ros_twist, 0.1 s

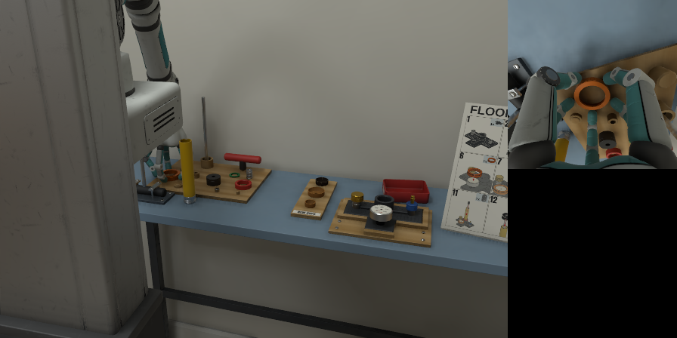R 655 163 787, 0 0 -100, 27 -96 0, 65, tips 0 -41 147, 38 -12 147, 24 32 146, -24 33 146, -38 -12 147. Base. Camera -592 -443 1356, 89 26 -38, 27 -96 -2

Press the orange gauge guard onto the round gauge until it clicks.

twist: {linear: {x: 0.000, y: 0.000, z: 0.000}, angular: {x: 0.00, y: 0.00, z: 0.00}}
gripper: {position: 0.058}
thumb: {thumb_x: 0.000, thumb_y: 0.025, thumb_z: 0.000}
index: {index_x: -0.027, index_y: 0.006, index_z: 0.000}
middle: {middle_x: -0.023, middle_y: -0.028, middle_z: 0.001}
ring: {ring_x: 0.016, ring_y: -0.021, ring_z: 0.000}
little: {little_x: 0.027, little_y: 0.011, little_z: 0.000}
cmd_vel: {linear: {x: 0.000, y: 0.000}, angular: {z: 0.00}}
